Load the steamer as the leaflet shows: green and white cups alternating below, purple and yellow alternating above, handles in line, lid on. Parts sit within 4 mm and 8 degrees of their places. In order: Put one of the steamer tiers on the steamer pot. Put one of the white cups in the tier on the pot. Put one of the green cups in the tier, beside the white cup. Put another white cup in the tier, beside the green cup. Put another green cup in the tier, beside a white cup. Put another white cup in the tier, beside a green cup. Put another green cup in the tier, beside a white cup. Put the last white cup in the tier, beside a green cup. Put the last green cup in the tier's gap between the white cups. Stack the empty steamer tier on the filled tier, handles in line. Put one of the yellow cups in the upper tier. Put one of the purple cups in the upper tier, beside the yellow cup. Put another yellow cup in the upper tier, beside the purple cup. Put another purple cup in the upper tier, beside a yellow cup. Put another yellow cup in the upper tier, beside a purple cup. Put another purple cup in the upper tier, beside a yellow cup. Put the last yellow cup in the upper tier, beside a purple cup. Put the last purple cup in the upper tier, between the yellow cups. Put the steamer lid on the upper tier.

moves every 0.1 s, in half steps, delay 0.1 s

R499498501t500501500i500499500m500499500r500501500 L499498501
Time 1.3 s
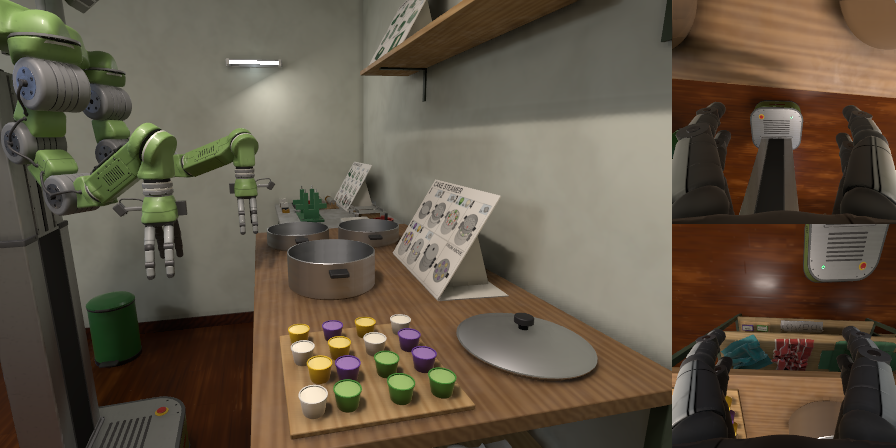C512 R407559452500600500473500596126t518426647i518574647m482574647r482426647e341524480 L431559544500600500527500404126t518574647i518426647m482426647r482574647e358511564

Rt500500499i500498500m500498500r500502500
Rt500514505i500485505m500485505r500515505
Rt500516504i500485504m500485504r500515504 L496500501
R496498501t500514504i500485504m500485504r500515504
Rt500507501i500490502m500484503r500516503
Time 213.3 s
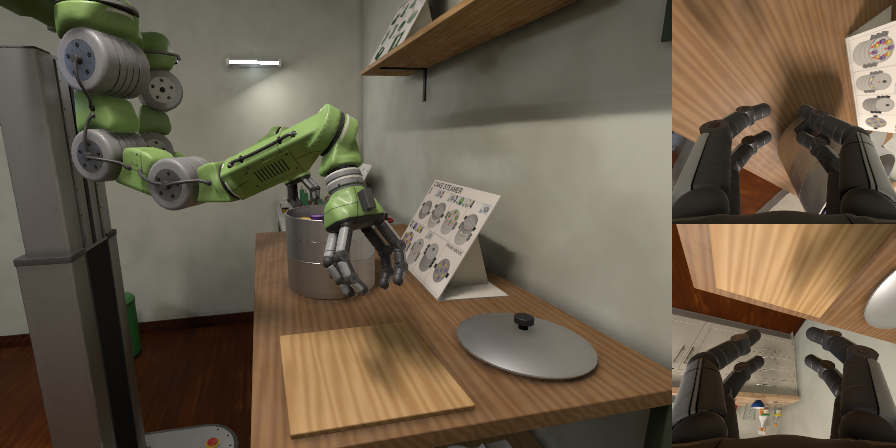C512 R517550381525588459584501554050t518467646i518533647m482533647r482467647e431514429 L476550577536592484584460463030t518523647i518477646m482477647r482523646e394527551

R523532370488498490500
R523538373490500493500e528488448
R522544380492500494500e533484447
R517544404
R510544435
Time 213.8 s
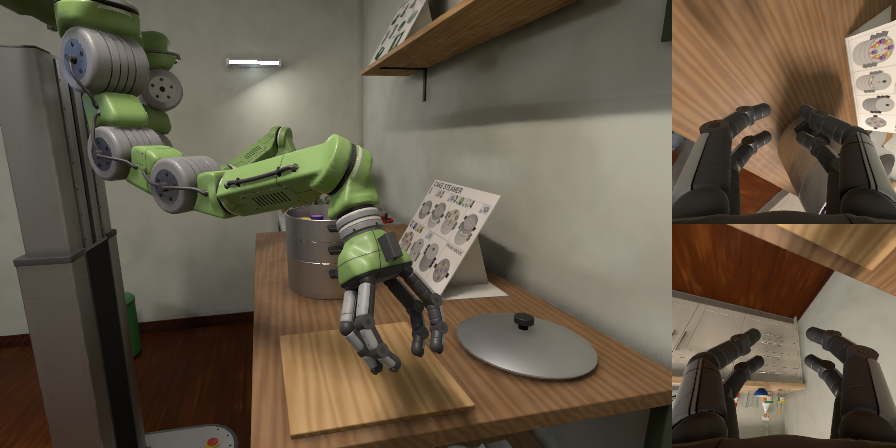C512 R524560348530583453584501555050t518467646i518533647m482533647r482467647e438512415 L476550577536592484584460463030t518523647i518477646m482477647r482523646e395527552

R505532465
R499522487
R497508500
R497502503
hold
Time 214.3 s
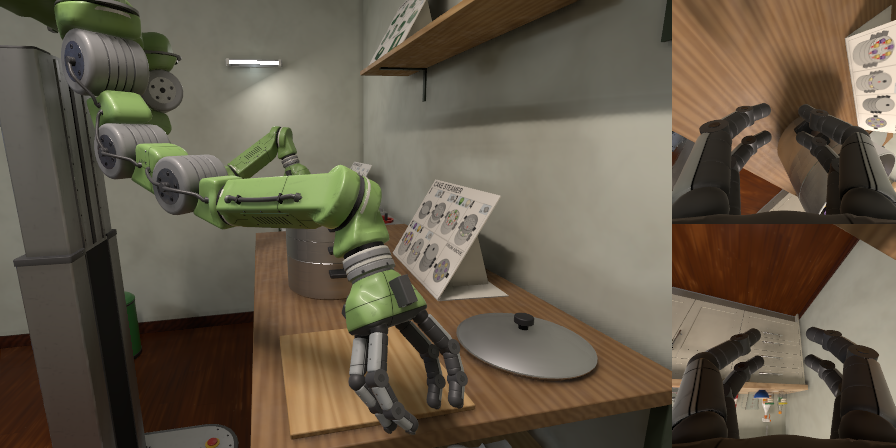C512 R525566341531582452584500555050t518467646i518533647m482533647r482467647e440512413 L476550577536592484584460463030t518523647i518477646m482477647r482523646e395527552

hold
hold
R497498500
R496498501
R496496504
hold
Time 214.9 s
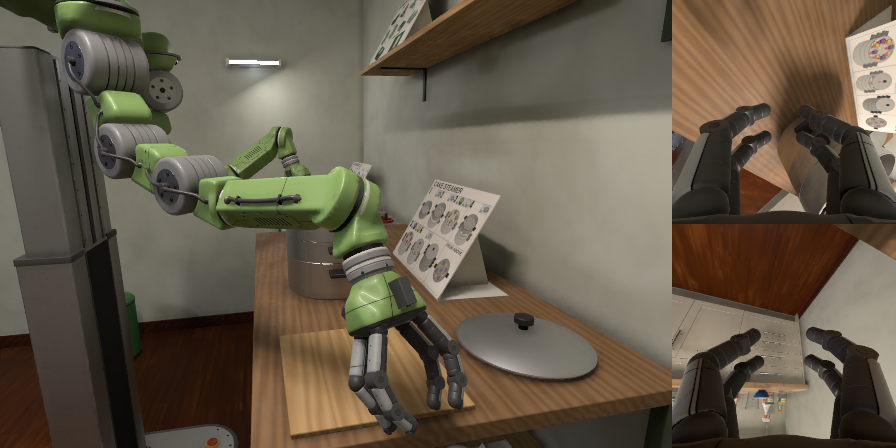C512 R525566341531582452584500555050t518467646i518533647m482533647r482467647e440512413 L476550577536592484584460463030t518523647i518477646m482477647r482523646e395527552

hold
hold
hold
B499496506
B496490516
B493482529
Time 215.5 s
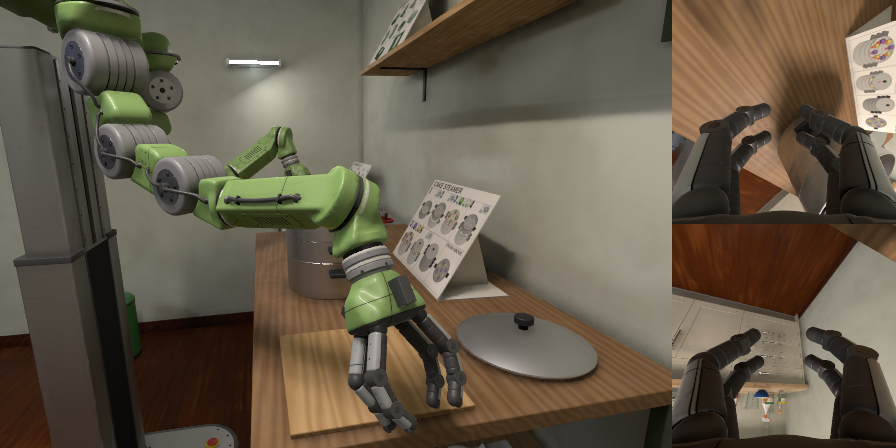C512 R527566343532582452583500556050t518467646i518533647m482533647r482467647e441512412 L475550578536592484584460464030t518523647i518477646m482477647r482523646e393527550

B491475539
B489467550
B487461559
B486457567
B485453574
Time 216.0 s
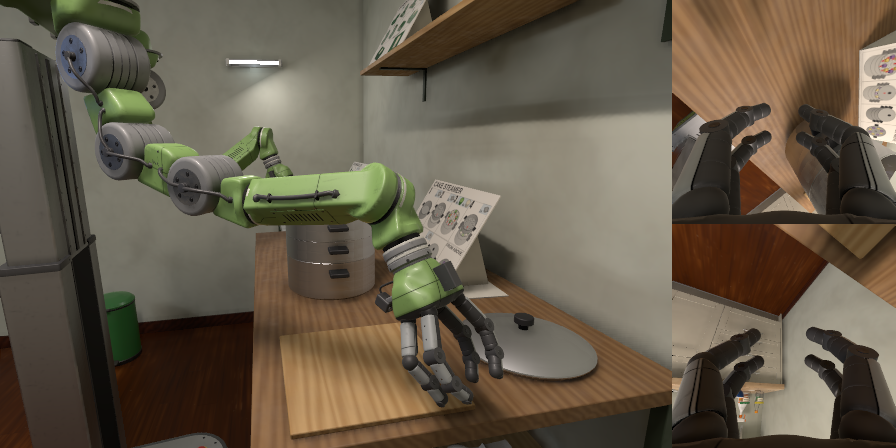C512 R547566356539582458572500569050t518467646i518533647m482533647r482467647e452512410 L456550579539592490589460479030t518523647i518477646m482477647r482523646e379527536

B484450578
B484448581
R499500499 B484447581
B484448580
B484449578
